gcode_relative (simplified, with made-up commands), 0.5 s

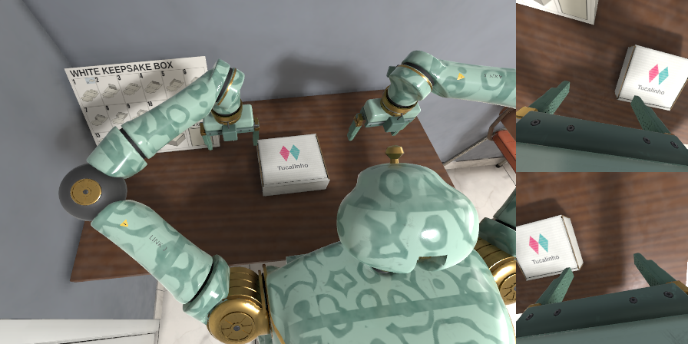R 499 -149 216, 14 -1 -99, -1 -100 1, 108. L 523 223 213, 8 1 -100, -1 -100 -1, 109. Base. Camera 108 194 764, 50 -4 -87, -13 -99 -2

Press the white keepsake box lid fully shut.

M2
